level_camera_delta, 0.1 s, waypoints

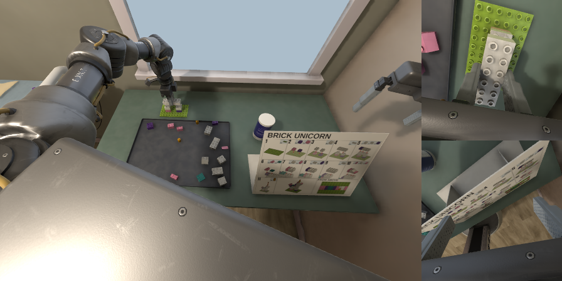R 456 308 274, 0 100 0, 92 0 -39, 110. L -216 608 632, 0 100 0, 4 0 100, 30. Head 23 58. Camera 694, 0 85 52, 100 0 0

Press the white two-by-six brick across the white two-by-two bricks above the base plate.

R500500499 L499511502501500501494 E496500
